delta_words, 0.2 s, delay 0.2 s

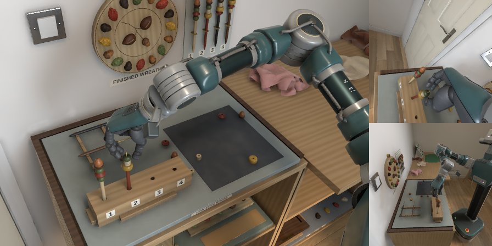R -98 590 547, 0 100 0, -97 0 24, 22, tips 15 28 124, 24 65 126, 6 66 125, -10 40 62, -22 40 56. Base. Camera 785, 3 67 74, 100 -5 0

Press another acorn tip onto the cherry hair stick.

R right 9 up 19 away 56 tipaway 0 open 3t500499500i500501500m500501500r500499504l500500501 B500500500
